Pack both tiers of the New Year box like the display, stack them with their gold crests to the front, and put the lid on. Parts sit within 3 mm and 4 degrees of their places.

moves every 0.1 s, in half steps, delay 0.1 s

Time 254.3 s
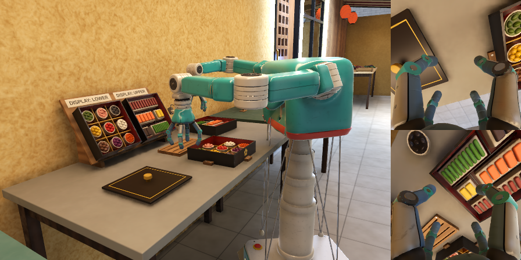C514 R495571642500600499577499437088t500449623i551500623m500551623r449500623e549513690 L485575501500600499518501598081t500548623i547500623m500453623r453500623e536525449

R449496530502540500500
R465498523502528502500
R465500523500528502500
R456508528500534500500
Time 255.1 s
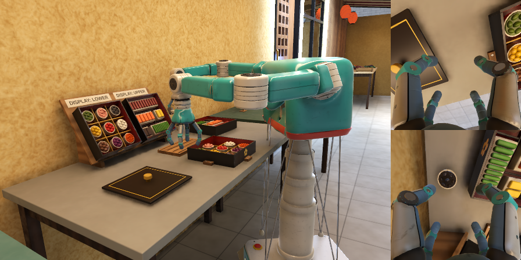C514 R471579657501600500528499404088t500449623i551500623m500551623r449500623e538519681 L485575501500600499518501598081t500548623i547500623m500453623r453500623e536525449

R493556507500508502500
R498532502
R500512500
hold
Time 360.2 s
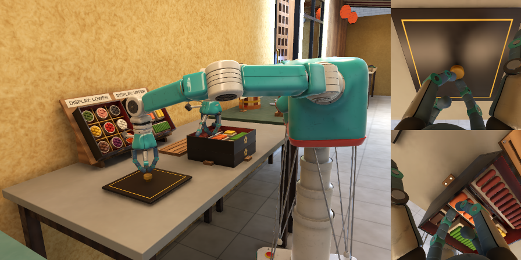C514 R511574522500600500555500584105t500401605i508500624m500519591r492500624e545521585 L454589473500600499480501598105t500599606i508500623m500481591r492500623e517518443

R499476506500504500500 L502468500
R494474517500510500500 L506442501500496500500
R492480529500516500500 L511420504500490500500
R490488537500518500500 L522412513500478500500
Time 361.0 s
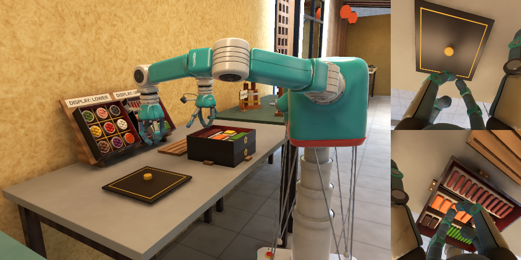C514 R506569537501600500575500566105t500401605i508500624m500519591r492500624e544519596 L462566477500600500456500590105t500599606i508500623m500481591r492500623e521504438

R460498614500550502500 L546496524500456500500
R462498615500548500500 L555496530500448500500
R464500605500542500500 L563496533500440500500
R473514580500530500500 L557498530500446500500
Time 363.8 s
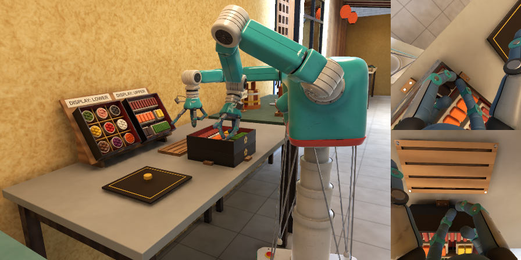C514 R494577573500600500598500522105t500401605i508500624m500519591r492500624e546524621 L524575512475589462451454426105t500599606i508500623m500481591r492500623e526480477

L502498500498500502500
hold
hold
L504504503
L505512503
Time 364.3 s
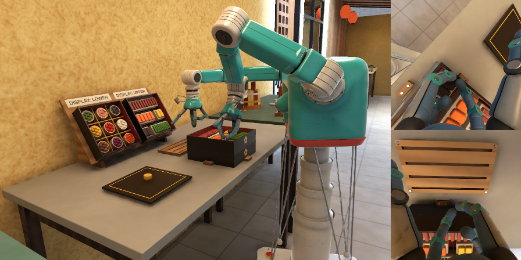C514 R494577573500600500598500522105t500401605i508500624m500519591r492500624e546524621 L525575512473587459452451428105t500599606i508500623m500481591r492500623e527480481

L505516503
L504518501
L502512500e503502515
L504504503e509492516
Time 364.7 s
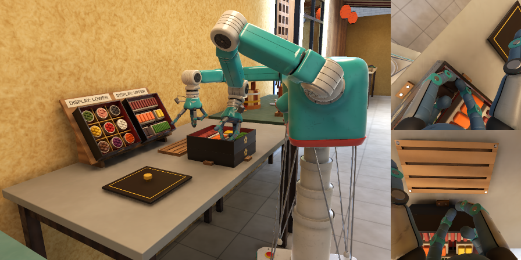C514 R494577573500600500598500522105t500401605i508500624m500519591r492500624e546524621 L525579512473587459452451428105t500599606i508500623m500481591r492500623e526482483

Lr499500501
L504500503i501500501
L504500503500500500500i502500501r498500502
hold
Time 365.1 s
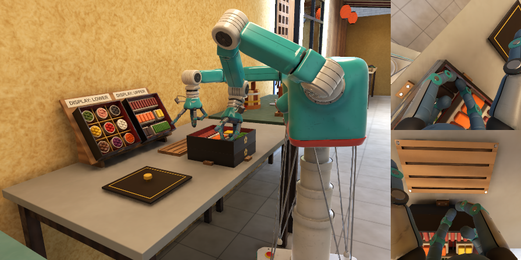C514 R494577573500600500598500522105t500401605i508500624m500519591r492500624e546524621 L525579513473587459452451428105t500599606i508500623m500481591r492500623e527481485

Lr497500502
Li502500501r496500502
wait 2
L502492498
L502484498
L500476498507500495500i499500500r501500499
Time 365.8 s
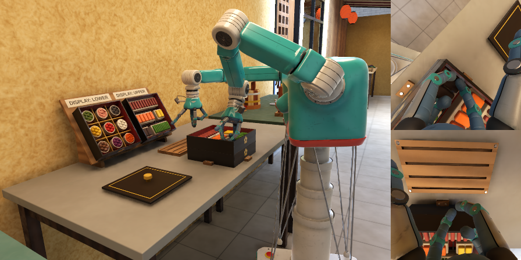C514 R494577573500600500598500522105t500401605i508500624m500519591r492500624e546524621 L525578513473587459452451428105t500599606i509500624m500481591r491500624e527481485

L500474498517500489500
L500482498521500488500
hold
hold
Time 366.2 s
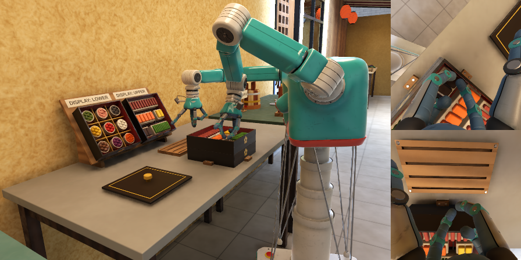C514 R494577573500600500598500522105t500401605i508500624m500519591r492500624e546524621 L525575513478592468449461423105t500599606i509500624m500481591r491500623e527478476

L502494500512500492500
L500492498526500483500
L497490493535500479500
L497490495535500477500
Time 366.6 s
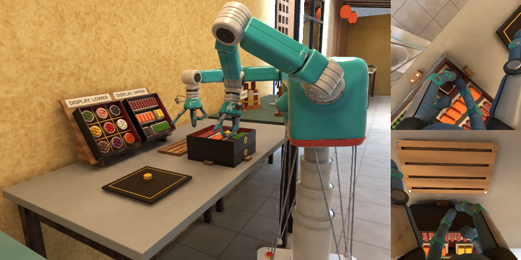C514 R494577573500600500598500522105t500401605i508500624m500519591r492500624e546524621 L526574513485596478447473420105t500599606i508500624m500481591r492500623e526479467

L499492496528500481500
L501494496519500488500
L502496498509500494500
hold
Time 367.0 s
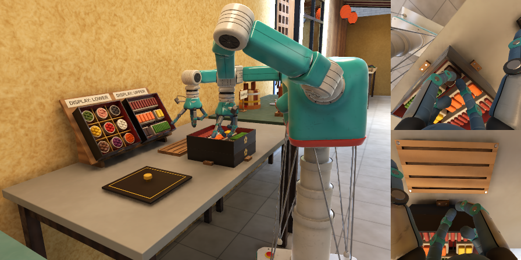C514 R494577573500600500598500522105t500401605i508500624m500519591r492500624e546524621 L525573513499600499445499417105t500599606i508500624m500481591r492500623e525483450

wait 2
Li501500500r499500500
Lt500497503i509500503m500497509r491500503
Lt500489509i530500506m500483526r470500506
Lt500480514i551500503m500460532r449500503
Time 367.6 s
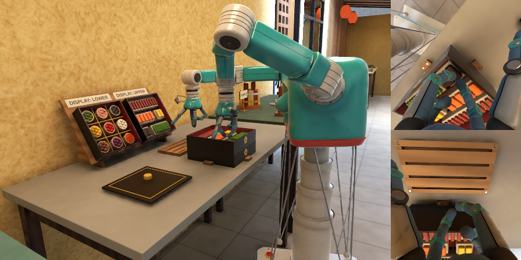C514 R494577573500600500598500522105t500401605i508500624m500519591r492500624e546524621 L525573513500600500445500417105t500599606i510500624m500481593r490500624e525484449

Lt500478514i555500497m500452522r445500497
Lt500484509i541500494m500464508r460500494
Li522500494m500479499r478500494
hold
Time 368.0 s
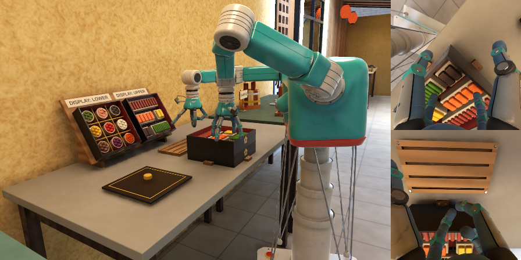C514 R494577573500600500598500522105t500401605i508500624m500519591r492500624e546524621 L525573513500600500445500417126t500576622i564500627m500436625r436500626e525484450

hold
R502484500 L500484500500502500500t500494501i497500500m500504500r503500500
R502466500 L496472497500506500500t500486500i489500500m500512500r512500500
R503438507500502500500 L482468488500518500500m500512500
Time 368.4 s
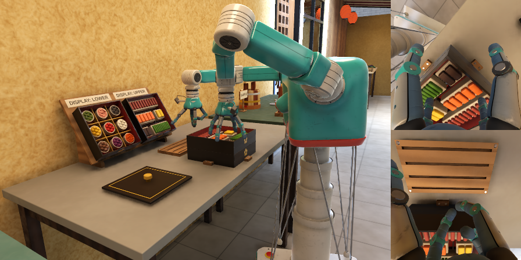C514 R494576573500600500598500522105t500401605i508500624m500519591r492500624e546523621 L525572513500600500444500417126t500572623i571500624m500428623r429500623e526483449

R503422515 L470472479500528500500t500490499i490500499m500511499r510500499
R502430529500504500500 L468484479500532500500t500494499i491500499m500511499r510500499
R502450541500508500500 L467494481500534500500t500495500i490500499m500511500r511500500
R503474544500508500500 L456498475500544500500t500496500i489500500m500512500r512500500
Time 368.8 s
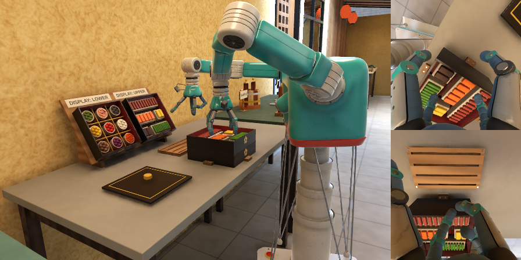C514 R494562576500600500598500520105t500401605i508500624m500519591r492500624e547516624 L519567509500600501430500429101t500557623i558500623m500443623r443500623e527484444

R503490544500508500500 L442498466500556502500t500495500i488500500m500513500r512500500
R502496560500510500500 L435498460500562502500t500493500i488500500m500512500r512500500e501520474
R503498582500514500500 L432498462500566500500t500492500i488500500m500512500r512500500e501518478
R504498589500514500500 L434498462500566500500t500491500i488500500m500512500r512500500
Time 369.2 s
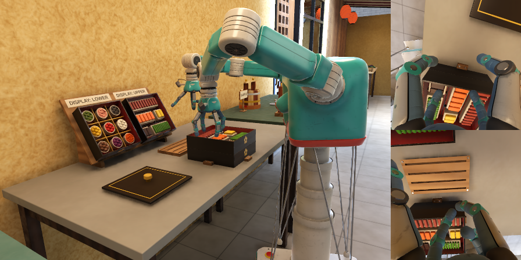C514 R494559588500600500599500513105t500401605i508500624m500519591r492500624e550515631 L507567503500600500408500461080t500551623i545500623m500457623r457500623e527488438

R503500576500512500500 L436498462500564502500t500491500i488500500m500512500r512500500
R502508547500508500500 L444498466500556502500t500488500i489500500m500505500r505500500
R501516523500504500500 L455496472500546500500t500488500i495500500m500505500r505500500
R501512506500502500500 L462496478500540500500t500488500i496500500m500503500r504500500
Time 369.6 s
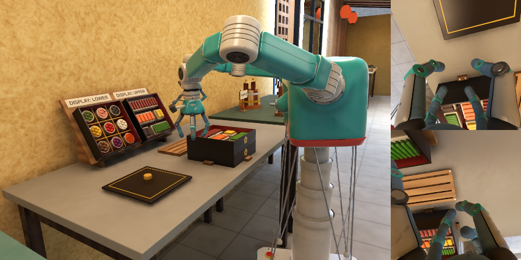C514 R494560604500600500600500504105t500401605i508500624m500519591r492500624e555516641 L493567495500600500400500507057t500540623i532500623m500470623r469500623e527493434

R502502500 L464498476500540502500t500497499i493500498m500508498r508500498
Re500492500 L453498472500550502500t500488496i477500491m500523491r523500491
L440496465500560500500t500498499i497500499m500503499r503500499
L434498462500564500500t500488497i488500495m500512495r512500495
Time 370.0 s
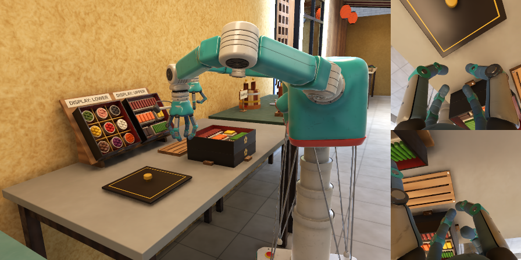C514 R495562605500600500600500503105t500401605i508500624m500519591r492500624e555517642 L483567489500600500408500540037t500529622i522500621m500478621r478500621e526496433

L436498462502564500500t500502502i511500504m500488504r489500504
L447498469502556500500
L458498475500546502500m500489504
L462500478500540502500
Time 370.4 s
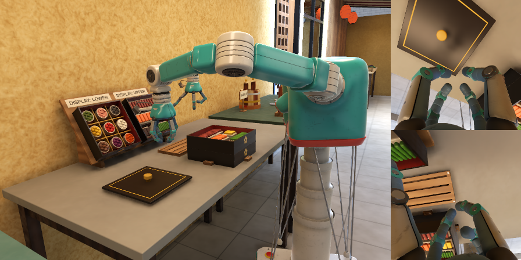C514 R494562604500600500600500503105t500401605i508500624m500519591r492500624e555516642 L469567482501600500435500576033t500525622i522500621m500478621r478500621e523501435

L462508478500538500500
L456534475500544500500
L455562472500548502500
L468576479500534502500
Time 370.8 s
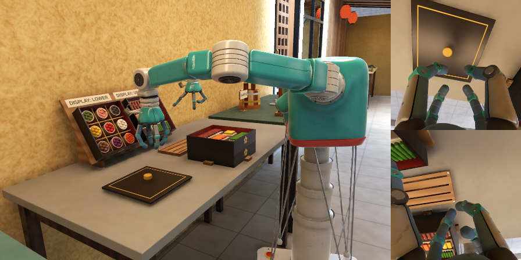C514 R495562605500600500600500503105t500401605i508500624m500519591r492500624e555516642 L460571476501600500463500593040t500527623i527500623m500473623r473500623e520507439

L484578489500518502500e487542516
L495558497500510502500e494528511
L500534500
L500514498
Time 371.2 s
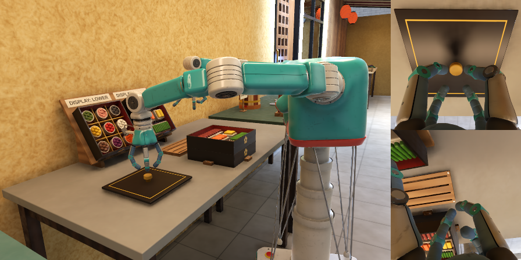C514 R494562604500600500600500504105t500401605i508500624m500519591r492500624e555516642 L454587474500600500480500598040t500527623i527500623m500473623r473500623e518516442

hold
hold
hold
R502484498 L502496500
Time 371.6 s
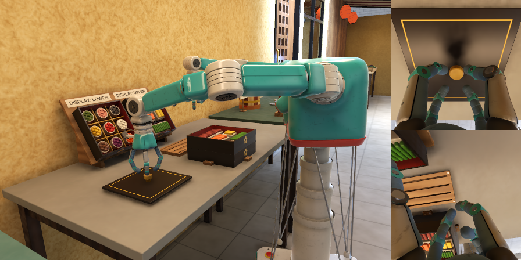C514 R495562605500600500600500503105t500401605i508500624m500519591r492500624e555516642 L454589473500600500480500598040t500527623i527500623m500473623r473500623e517517442

R506472493500498500500
R512468480500494500500
R519472469500488500500
R519480465500488500500
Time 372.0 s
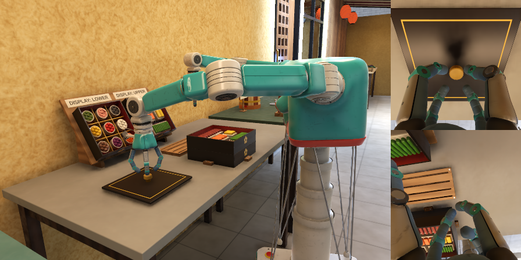C514 R496557602500600500600500507105t500401605i508500624m500519591r492500624e555514641 L454589473500600500480500598040t500527623i527500623m500473623r473500623e517517442

R520492463500488500500
R529498449500482500500
R539498430500476500500
R550496408502468500500
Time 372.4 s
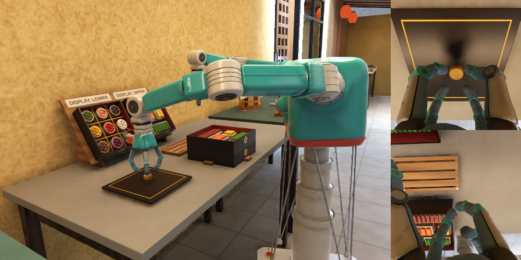C514 R501556591500600500598500519105t500401605i508500624m500519591r492500624e554514639 L454589473500600500480500598040t500527623i527500623m500473623r473500623e517517442

R557498393502462500500
R560498388500460500500e478496450
R562498386500460500500e478492440
R562498386500460500500e479494432
